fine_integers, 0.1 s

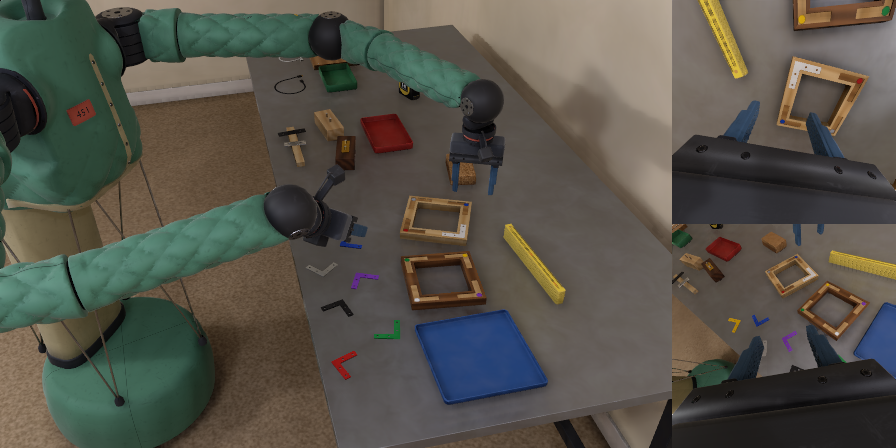R 858 -174 193, 14 76 -63, 98 -18 0, 61. L 1034 146 115, 0 0 -100, -99 -15 0, 66. Camera 1248 -1109 953, -32 73 -60, 93 37 -4
85836,-17394,19270,-18687,-15583,-8855,6091,103427,14612,11514,23802,-20477,-20,6606

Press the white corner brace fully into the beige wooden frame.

done
